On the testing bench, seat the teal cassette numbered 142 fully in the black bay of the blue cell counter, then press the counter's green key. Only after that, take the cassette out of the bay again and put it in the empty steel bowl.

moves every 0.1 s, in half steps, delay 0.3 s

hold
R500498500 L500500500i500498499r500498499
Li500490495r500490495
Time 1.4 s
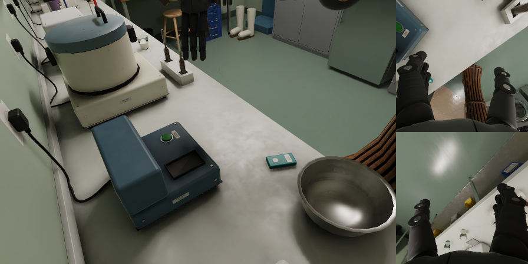C542 R523568532500600500476500403126t500425645i523574647m500574647r477574647e601537512 L494568417500600500524500597126t500576645i523426647m500426647r477426647e573537397

Li500486493r500486493
Li500480489r500480489
Li500485491r500485491
Li500487491r500487491
R501500498 Li500491493r500491493
hold
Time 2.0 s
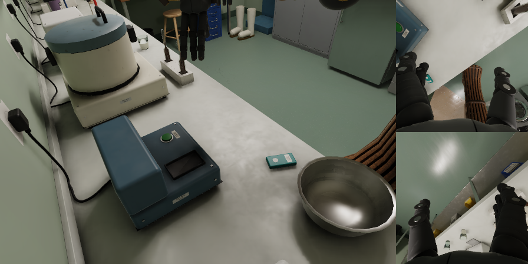C542 R523568532500600500476500403126t500425645i523574647m500574647r477574647e601537512 L494568417500600500524500597126t500576645i523406636m500426647r477406636e573537397

Lt500499500m500501500
L500496496502504501500t500491500m500509500
L497494489505508503500t500488500m500512500
L491492476512516507500t500489500m500511500
L485490463516524512500t500491499m500511499
L484490446517534518500t500493500m500511500
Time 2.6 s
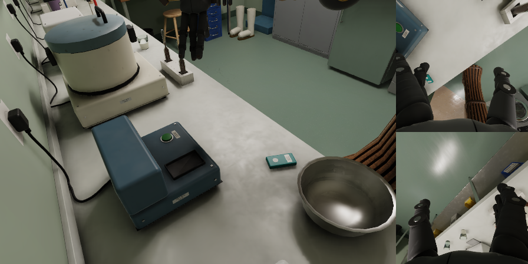C542 R523568532500600500476500403126t500425645i523574647m500574647r477574647e601537512 L493568417499600501526499596121t500571646i523398630m500432647r477398630e573538396

L487492432517544522500t500494500m500511500
L495494420515552525500t500494500m500512500
L506498413511554528500t500493500m500512500
L518506413506556529500t500492499m500512500
L528512414500558528500t500491499m500512500
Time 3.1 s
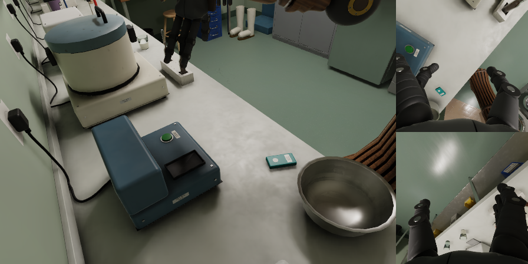C542 R523568532500600500476500403126t500425645i523574647m500574647r477574647e601537512 L490566403487598518556492583092t500559646i523398630m500449647r477398630e575544377

L540516419493558526500t500491500m500505500
L548520424488558523500t500491500m500505500
L555526433485558521500t500491500m500503500
L560530438481558519500t500491500
L565536446479558515500t500498500
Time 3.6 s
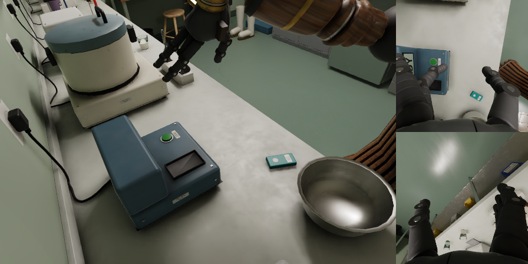C542 R523568532500600500476500403126t500425645i523574647m500574647r477574647e601537512 L496568380475593528590511541066t500548645i523398630m500464647r477398630e589551349

L568538452477560514500t500494499i500501501m500512497r500501501
L569540460477560512500t500496500i500500499m500501500r500500499
L570542465476560509500t500495500
L570546470474560508500i500498498r500498498
L569548474474562508500i500498498r500498498
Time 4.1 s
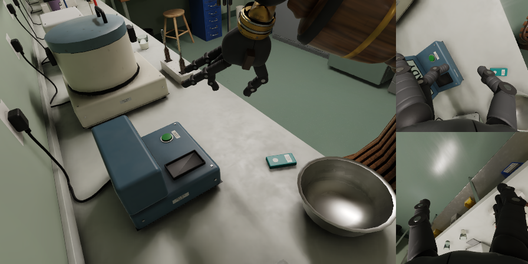C542 R523568532500600500476500403126t500425645i523574647m500574647r477574647e601537512 L514578365475594524594530483050t500539645i523398630m500472646r477398630e608551326

L566548479475562506500
L562548482474562505500t500499500i500496496m500499500r500496496
L556550485473560507500i500496496r500496496
L550550486473560510500
L539546489475556511500
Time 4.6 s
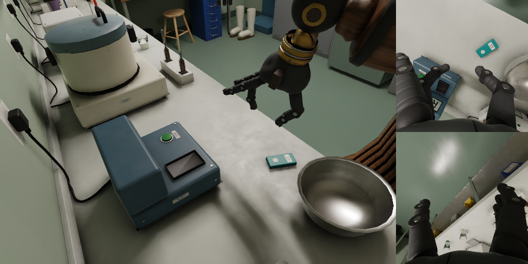C542 R523568532500600500476500403126t500425645i523574647m500574647r477574647e601537512 L532591358479597515565525429050t500536645i523401632m500468647r477401632e623547314

L526542492477550512500
R503498499 L515534495479540511500
L505524499482530510500
L498514503488520509500
L497508505492512505500
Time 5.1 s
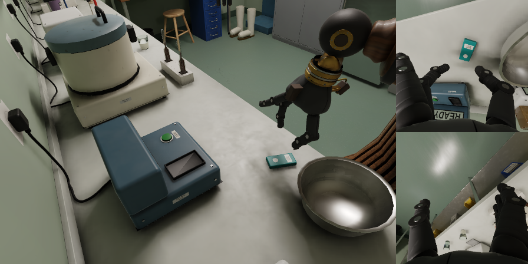C542 R523568531500600500476500403126t500425645i523574647m500574647r477574647e601537512 L543604354474597503519508402050t500535645i523401632m500467647r477401632e635550313

R501500503 L497504501496506502500
R502498501 L500502500499502502500
hold
hold
R499500497 L501500498
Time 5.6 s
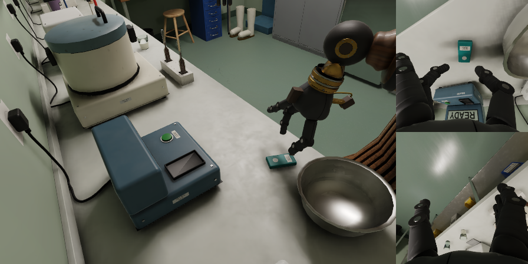C542 R523568532500600500475500403126t500425645i523574647m500574647r477574647e601537512 L542607354469595499504500400050t500535645i523401632m500467647r477401632e637553316

R499500497
hold
L497504501
L495512501500496500500
L490526501501494498500
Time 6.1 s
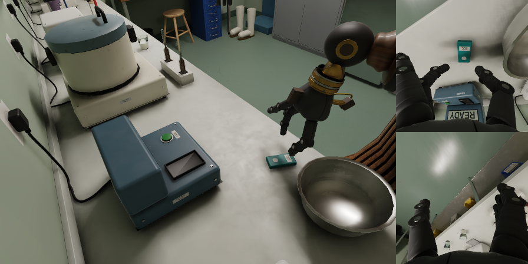C542 R523568532500600500476500403126t500425645i523574647m500574647r477574647e601537512 L542607354469595499504500400050t500535645i523401632m500467647r477401632e637553316

L487540499500492496500
L487544499499492497500
L494540499
L499532497500498500500
R503496499 L502522497
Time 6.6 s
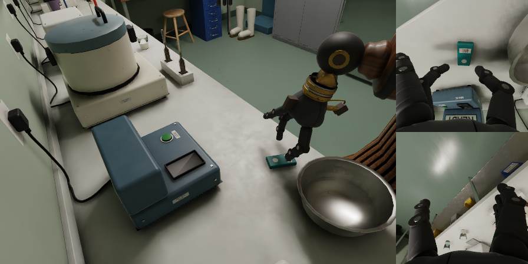C542 R522568532500600500476500403126t500425645i523574647m500574647r477574647e601537512 L540614354471596498509500400050t500535645i523401632m500467647r477401632e636560324

L500516496
R498500499 L500510496
hold
L501500498
hold
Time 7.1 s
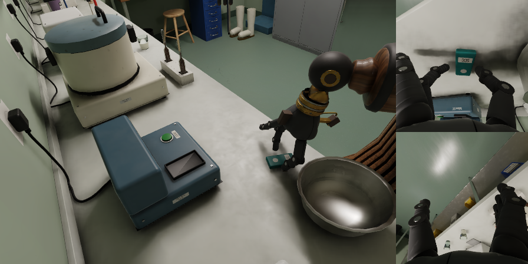C542 R523568532500600500476500403126t500425645i523574647m500574647r477574647e602537512 L539621354471596497511500401050t500535645i523401632m500467647r477401632e637562327

L502500501
L501500503
Lt500499500i500497497m500501500r500497497
Lt500495500m500505500
R500500500
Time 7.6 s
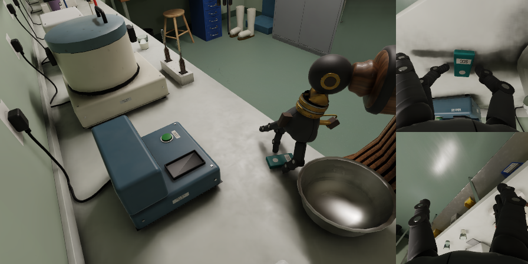C542 R523568532500600500476500403126t500425645i523574647m500574647r477574647e601537512 L539622353471596497511500401050t500535645i523401632m500467647r477401632e637562327

Lt500495500m500505500
Lt500495500i500496496m500505500r500496496
Lt500495500m500505500
Lt500495500m500505500
Lt500495500m500505500
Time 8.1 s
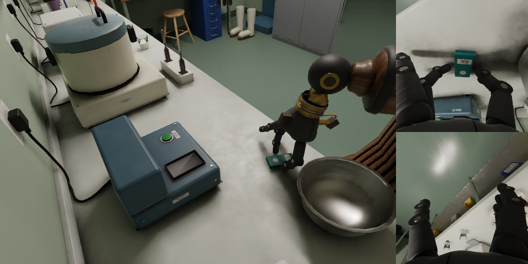C542 R523568532500600500476500403126t500425645i523574647m500574647r477574647e601537512 L539622354471596497511500401041t500531645i523402633m500472647r477402633e637562327

Lt500499500m500501500
Lt500495498i500497497m500509497r500497497
Lt500490497i500500499m500516495r500500499
Lt500487496i500503502m500520493r500503502
Li500504503r500504503
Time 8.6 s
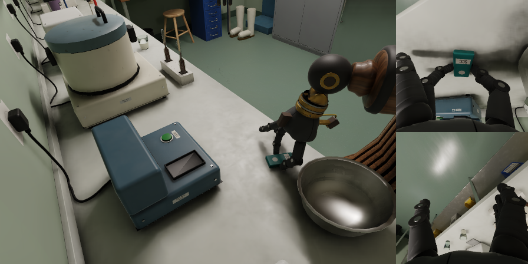C542 R523568532500600500476500403126t500425645i523574647m500574647r477574647e601537512 L539622354471596497511500401033t500527645i523402633m500476647r477402633e637562327

L500494500t500486496i500503503m500519493r500503503
R502498501 L498488499i500502501r500502501
L490474497500496500500
R502498501 L474458496500494500500i500503502r500503502
L455444494500490500500i500506503r500506503
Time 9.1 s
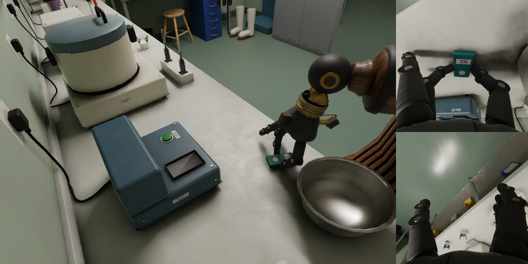C542 R523568531500600500476500403126t500425645i523574647m500574647r477574647e601537512 L539621353471596497511500401030t500526645i523410639m500478646r477410639e637562327

R499502502 L438434490500484500500
L430430488500482500500
L429430485500482500500i500505502r500505502
L425438485500480500500
R501498498 L417454483500480500500i500505502r500505502
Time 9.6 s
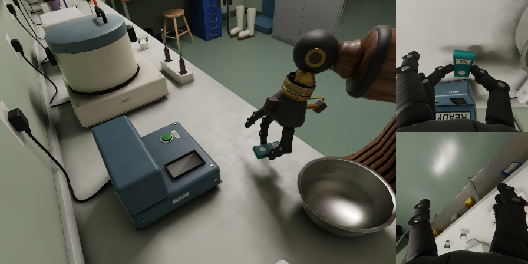C542 R523568532500600500475500403126t500425645i523574647m500574647r477574647e601537512 L526605351471596494522500402030t500526645i523417642m500478646r477417642e624560328

L409470480498480499500
L402484481498478499500
L403490483499478502500
L409492485499480502500
L427494486499484502500
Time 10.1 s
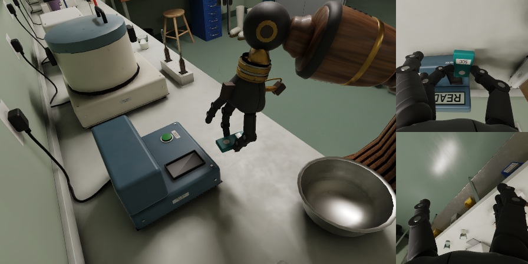C542 R523568532500600500476500403126t500425645i523574647m500574647r477574647e601537512 L502594346474596489541500409030t500526645i523422645m500478646r477422645e600557341

L449494488499490502500
L472496492499494502500
L490498497
L498500499
L501500498499500502500
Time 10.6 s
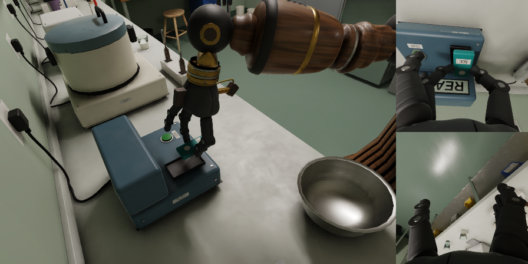C542 R523568532500600500476500403126t500425645i523574647m500574647r477574647e601537512 L485593343476596485552500415030t500526645i523422645m500478646r477422645e584548351

hold
hold
R503498499 L502498501
hold
L499500497
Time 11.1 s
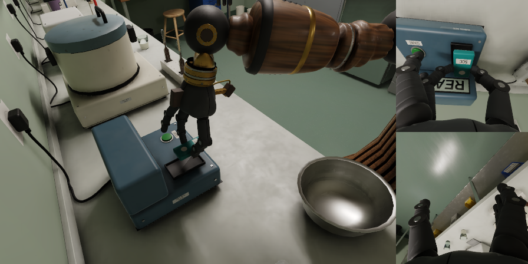C542 R523568532500600500475500403126t500425645i523574647m500574647r477574647e602537512 L484593343475596485552500415030t500526645i523422645m500478646r477422645e584548352

L496508495
L490516497
L486524496500502500500
L481528496
L485528498
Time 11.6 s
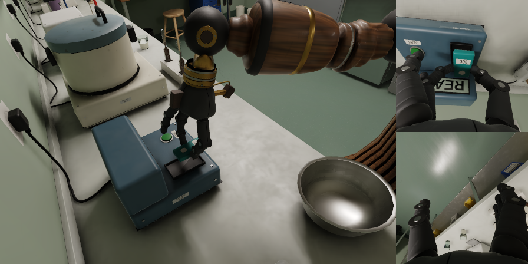C542 R522568532500600500476500403126t500425645i523574647m500574647r477574647e601537512 L483595342475596485552500415030t500526645i523422645m500478646r477422645e583548352

L488524500
L496518500
L500512500
L501506498
L501504498
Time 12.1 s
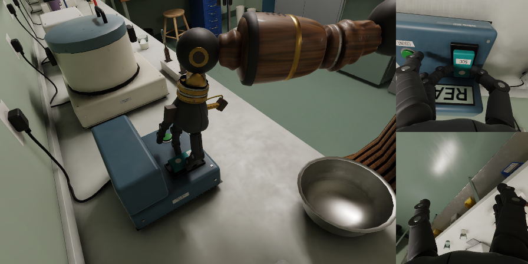C542 R523568532500600500476500403126t500425645i523574647m500574647r477574647e601537512 L480602341475596485552500414030t500526645i523422645m500478646r477422645e580545355

L500506500
R498500499
hold
hold
L501504498t500490497m500513496
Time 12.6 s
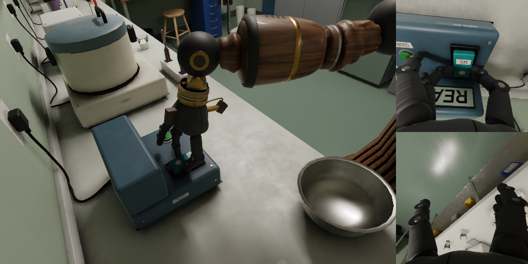C542 R523568532500600500476500403126t500425645i523574647m500574647r477574647e602537512 L480603341475596485552500414030t500526645i523422645m500478646r477422645e580545355

L500502500t500497499m500504499
R501498498 L503500499t500501500m500499500
Lt500503500m500499500
L502498501t500504500m500498500
L501496503t500505500i500498499m500496500r500498499
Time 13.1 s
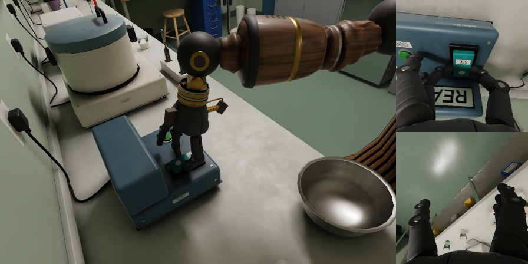C542 R523568531500600500476500403126t500425645i523574647m500574647r477574647e601537512 L480603341475596485552500414033t500526645i523422645m500476646r477422645e580545355

L499490502502500501500t500507500i500488494m500491500r500488494
L498482503504500505500t500505500i500486492r500486492
L496476511508500510500i500483490m500495500r500483490
L495476520511500513500i500486490r500486490
L492484525512500514500i500490492r500490492
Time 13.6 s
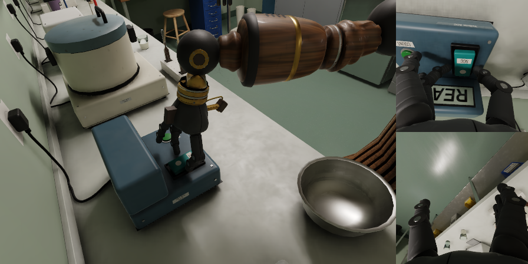C542 R523568532500600500475500403126t500425645i523574647m500574647r477574647e601537512 L479601342473595486551502414047t500533645i523413640m500468646r477413640e581546355

L490496529513500513500
L492506521509498508500
L496514511504500505500
L500516504
L502514501
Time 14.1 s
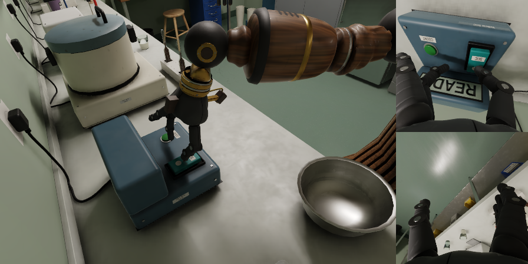C542 R523568532500600500476500403126t500425645i523574647m500574647r477574647e601537512 L477598348463593496551516416049t500534645i523403634m500467646r477403634e584549353

Lt500501500i500496496r500496496
R498500499
hold
R497500498
L503510499i500496497r500496497
